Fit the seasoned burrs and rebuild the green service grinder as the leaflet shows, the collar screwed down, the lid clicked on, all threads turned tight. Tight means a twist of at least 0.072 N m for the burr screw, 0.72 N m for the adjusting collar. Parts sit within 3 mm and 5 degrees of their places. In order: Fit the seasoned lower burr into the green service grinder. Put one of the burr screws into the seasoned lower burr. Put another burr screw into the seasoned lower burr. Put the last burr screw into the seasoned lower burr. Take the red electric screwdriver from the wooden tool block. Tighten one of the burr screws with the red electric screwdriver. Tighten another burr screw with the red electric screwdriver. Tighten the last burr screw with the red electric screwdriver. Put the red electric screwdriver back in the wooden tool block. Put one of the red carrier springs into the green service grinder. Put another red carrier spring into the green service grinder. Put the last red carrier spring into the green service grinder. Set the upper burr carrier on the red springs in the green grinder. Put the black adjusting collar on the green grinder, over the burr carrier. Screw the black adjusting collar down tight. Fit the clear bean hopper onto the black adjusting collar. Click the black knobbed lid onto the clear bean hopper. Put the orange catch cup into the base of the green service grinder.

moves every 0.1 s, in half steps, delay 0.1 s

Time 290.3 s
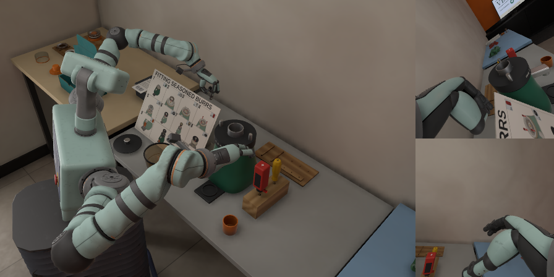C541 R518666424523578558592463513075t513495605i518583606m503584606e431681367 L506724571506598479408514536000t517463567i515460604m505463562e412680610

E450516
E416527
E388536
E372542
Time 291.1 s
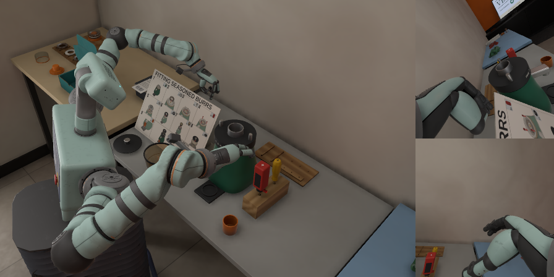C541 R518666424523578558592463513075t513495605i518583606m503584606e431681367 L506724571506598479408514536000t517463567i515460604m505463562e412680610

hold
hold
hold
hold
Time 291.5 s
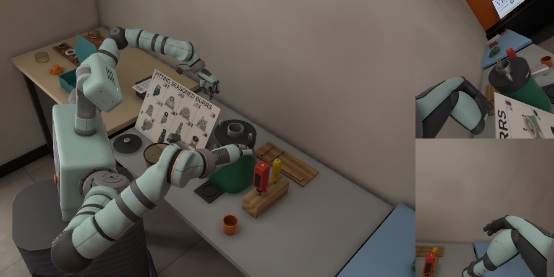C541 R518666424523578558592463513075t513495605i518583606m503584606e431681367 L506724571506598479408514536000t517463567i515460604m505463562e412680610

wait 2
Lt500500501i499498501
Lt500500511i499488503m500500507
Lt498512530i500473504m499493525
Lt496535535i501465502m498469539
Lt496545523i503467498m499450533
Lt498534508i504475496m500455516
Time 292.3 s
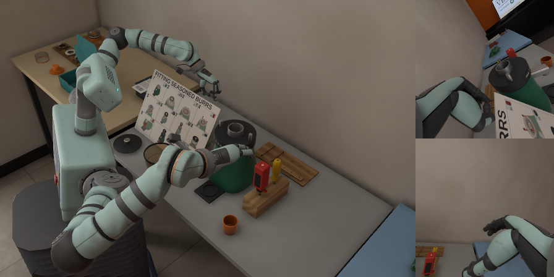C541 R518666424523578558592463513075t513495605i518583606m503584606e431681367 L506724571506598479408514536015t515474596i514436609m504456589e412680610

Lt499518499m500477502
Lt500508498m500491499
hold
hold
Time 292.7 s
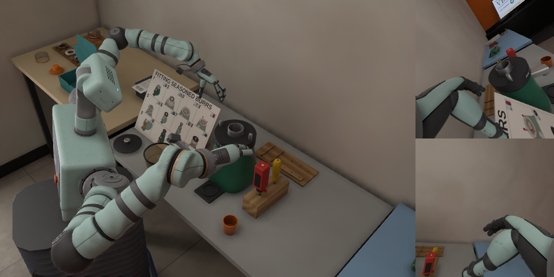C541 R518666424523578558592463513075t513495605i518583606m503584606e431681367 L506724571506598479408514536080t513509604i518412605m503413605e412680610

Le506522508
Le508542515
Le510548516
Le510548514
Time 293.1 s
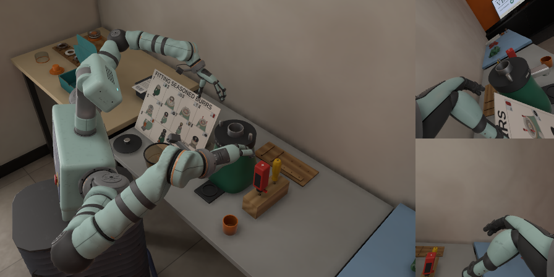C541 R518666424523578558592463513075t513495605i518583606m503584606e431681367 L506724571506598479408513536080t513511603i518411604m503411605e413687612

Le512552514
Re502498501 Le513556511
Le517556507
Le520558504
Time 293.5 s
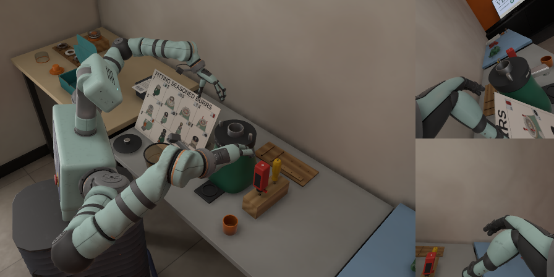C541 R518666424523578558592463513075t513495605i518583606m503584606e431681367 L506724571506598480408513536080t513511603i518411604m503411605e415699615

Le523562501
Le524564497
Le520550496
hold
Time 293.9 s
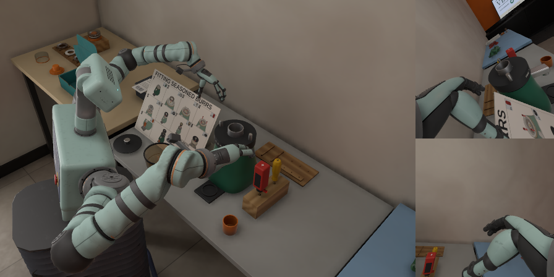C541 R518666424523578558592463513075t513495605i518583606m503584606e431681367 L506724571506598479408513536080t513511603i518411604m503411605e419711615

hold
hold
hold
L481492494496514492500t500492501i500503501m500504500
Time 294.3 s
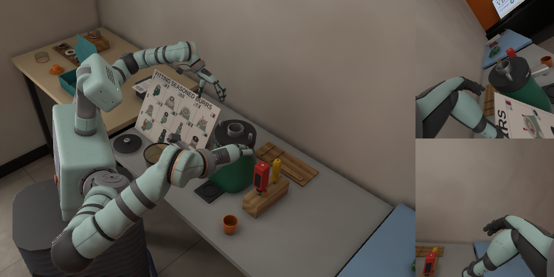C541 R518666424523578558592463513075t513495605i518583606m503584606e431681367 L506724571506598479408513536080t513511603i518411604m503411605e419712615

L464492487494526486500t500486501i500509501m500510500
L447506481492530485500t500484501i500512501m500513501
L433522479490532484500t499487500i500511499m500513500
L423532478490534484500t499488500i500510499m500512500
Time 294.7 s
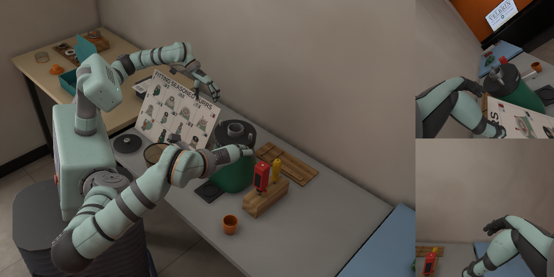C541 R518666424523578558592463513075t513495605i518583606m503584606e431681367 L500724568511596475416522549065t513498604i518421606m503420605e413715617

L417540476492534485500t500493500i500511500m500510500
L414546475492532485500t500496500i500506500m500505500
L411548476490532486500t500498500i500501500m500499500e429560501
L410550478490532486500t500492500i500503500m500501500e430562495
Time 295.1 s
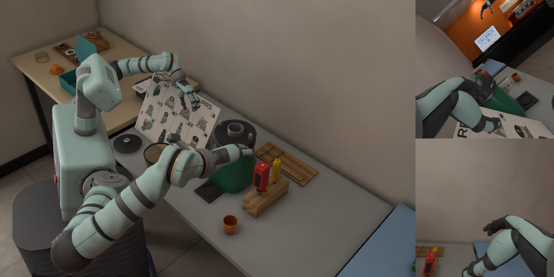C541 R518666424523578558592463513075t513495605i518583606m503584606e431681367 L480734562516592465436537567042t513488604i518433605m503433605e394728619

L410554480492532487500t500499500i500502500
L411556483492532487500t501494499i500506499m500505499
L415558484492532487500t500503500i499500500m500502500
L425558485493530487500i500499500
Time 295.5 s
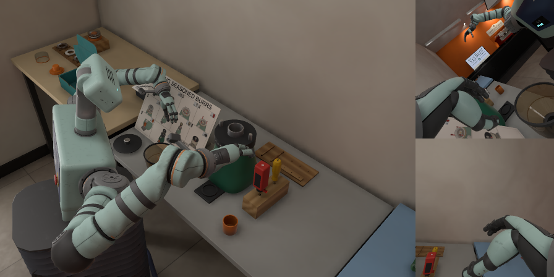C541 R518666424523578558592463513075t513495605i518583606m503584606e432681367 L461746558517588455457548577034t513483604i518437605m503435605e378741616

L437554489493526489500
L456546493494522492500
L474536496495518494500
L488520498499510497500
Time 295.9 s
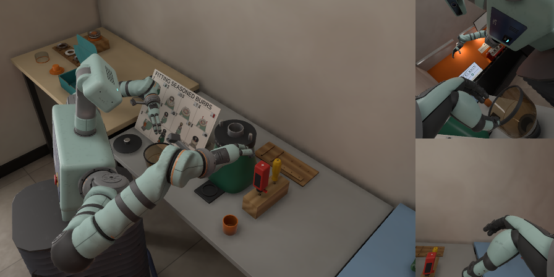C541 R518666424523578558592463513075t513495605i518583606m503584606e432681367 L450757556515584448476554580039t513486604i518435605m503435605e371750611

L496506499
hold
hold
L502516494
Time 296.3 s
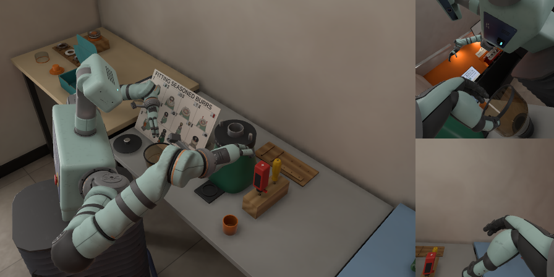C541 R518666424523578558592463513075t513495605i518583606m503584606e432681367 L449759555514584447478555581039t513486604i518435605m503435605e371751611

L506536487
L506540487
L505536489
L503532490
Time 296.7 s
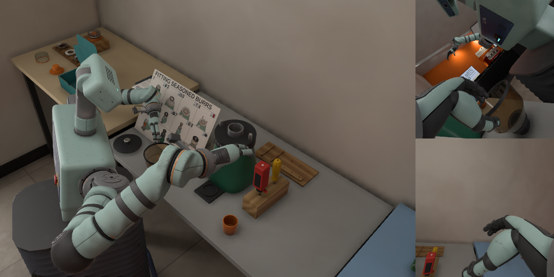C541 R518666424523578558592463513075t513495605i518583606m503584606e432681367 L450766553514584447478555581039t513486604i518435605m503435605e372755609

L500528492
L497516495
hold
hold
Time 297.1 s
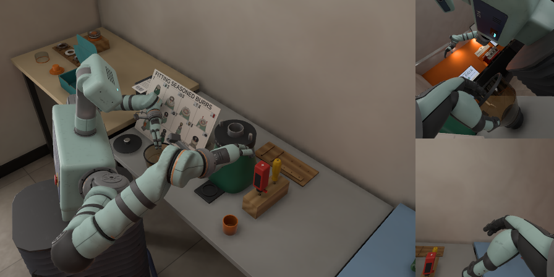C541 R518666424523578558592463513075t513495605i518583606m503584606e432681367 L451772552514584447478555581039t513486604i518435605m503435605e372758606

hold
Lt500495500i500505500m500505500
hold
Lt500495500m500505500
Lt500496500i500504500m500505500
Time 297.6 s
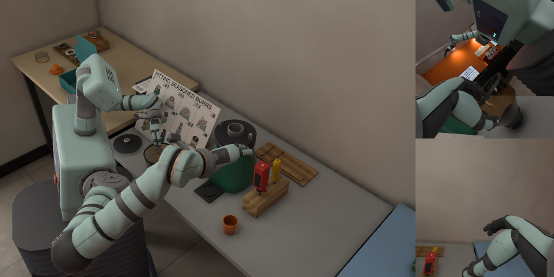C541 R518666424523578558592463513075t513495605i518583606m503584606e432681367 L451772552514584447478554581031t513483605i518439605m503439605e372758606

Lt500496500i500504500m500505500
Lt500496500m500505500
Lt500496500i500504500m500505500
Lt500495500i500504500m500505500
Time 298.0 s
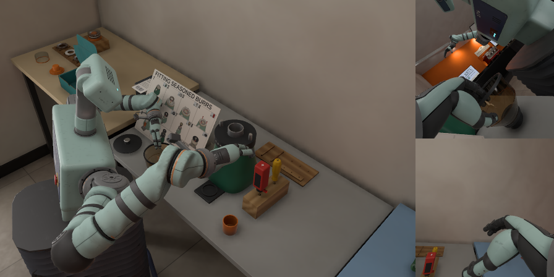C541 R518666424523578558592463513075t513495605i518583606m503584606e432681367 L451772552514584447478554581022t513479605i518443605m504444605e372758606

Li500504500m500505500
Lt500495500i500504500m500505500
Lt500495500i500504500m500505500
Lt500495500i500504500m500505500
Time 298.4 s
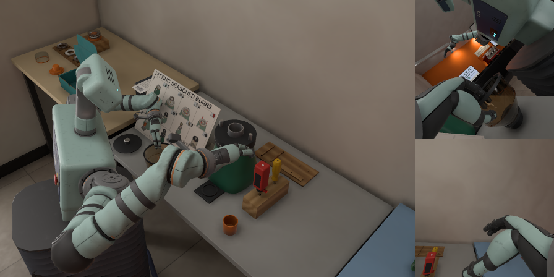C541 R518666424523578558592463513075t513495605i518583606m503584606e432681367 L451772552514584447478554581012t513474605i518447605m504450605e372758606

Lt500495500i500504500m500506500
Lt500495500i500504501m500505500
Lt500499499i500504500m500501499
Li500506500
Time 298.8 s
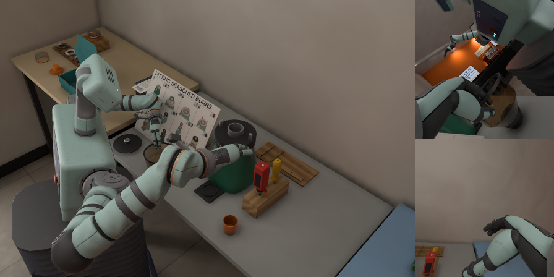C541 R518666424523578558592463513075t513495605i518583606m503584606e432681367 L451772552514584447478554581003t513469605i518452606m503455606e372758606

Lt500494499i500503499m500504499
Lt501488497i499505498m500505499
Lt502483495i499508496m500506498
Lt503482494i499505497
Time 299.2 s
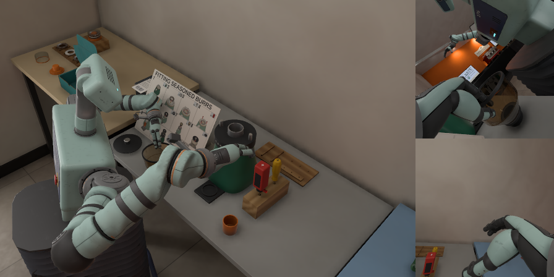C541 R518666424523578558592463513075t513495605i518583606m503584606e432681367 L451772552514584448478554581001t512470605i517457606m503456606e372758606

Lt503484494i500502498m501506497
Li500501498
hold
hold
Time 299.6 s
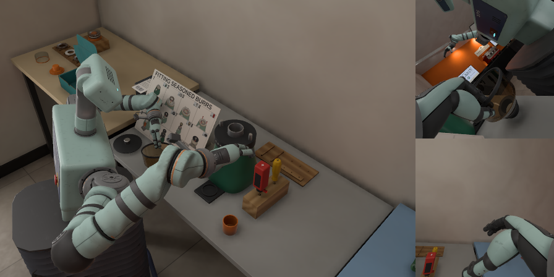C541 R518666424523578558592463513075t513495605i518583606m503584606e432681367 L451772552514584448478554581000t513468605i517456606m504457606e372758606

Li500506497
L498490499
L498476499
L500464500
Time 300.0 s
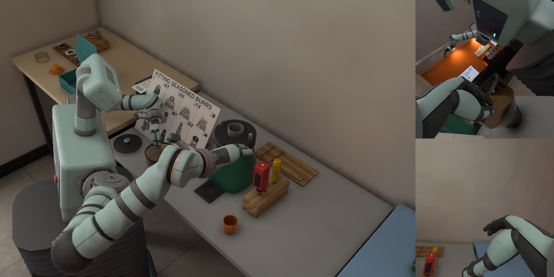C541 R518666424523578558592463513075t513495605i518583606m503584606e432681367 L451772552514584448478554581000t514467604i518455605m504457606e372758607

L504458499500498500500
L516446497500496500500
L531428495498494499500t500487496m500506497
L544414493498492499500
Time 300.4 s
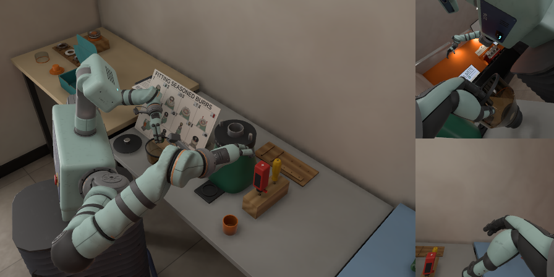C541 R518666424523578558592463513075t513495605i518583606m503584606e432681367 L453763552515584448477554581000t514467604i518455605m504457606e375754610

L553410491498492499500
L557410491498492499500
L561410492499490497500
L563414493499490497500
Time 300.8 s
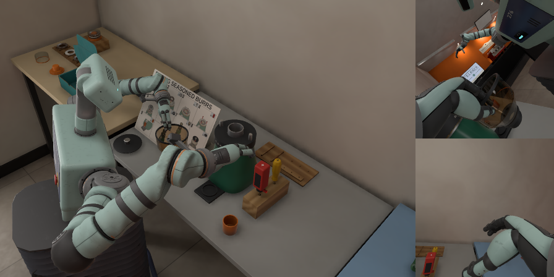C541 R518666424523578558592463513075t513495605i518583606m503584606e431681367 L466742550518584449471554579000t514467605i518455605m504457606e394743616

L565416493498492499500
L569418494498492499500
L571420493499490497500i499506498m500507496
L575424494501488498500
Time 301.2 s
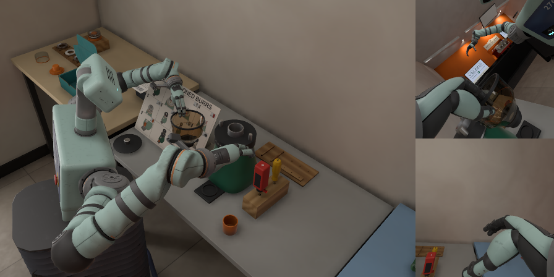C541 R518666424523578558592463513075t513495605i518583606m503584606e431681367 L479726548520584450467554578000t514467605i518455605m504457606e407735616

L577426495501488498500
L581432496499488497500
L585438497499488497500
L584448499499486497500
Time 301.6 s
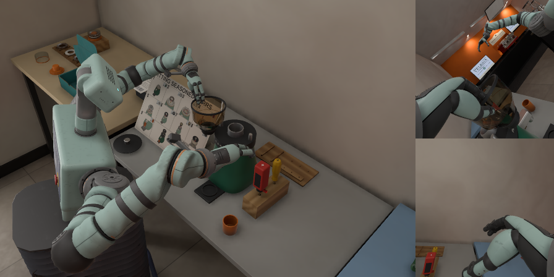C541 R518666424523578558592463513075t513495605i518583606m503584606e431681367 L497710547524584452461554575000t514467605i518454605m503457605e424725612

L580460500499486497500
L567478500501486498500
L550496501501486498500
L530504503501490498500
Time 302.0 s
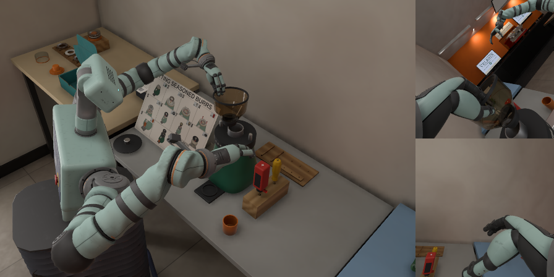C541 R518666424523578558592463513075t513495605i518583606m503584606e431681367 L515702547528584454455554571000t514467605i518454605m503457605e436717605

hold
hold
Lt499488495
L497498501
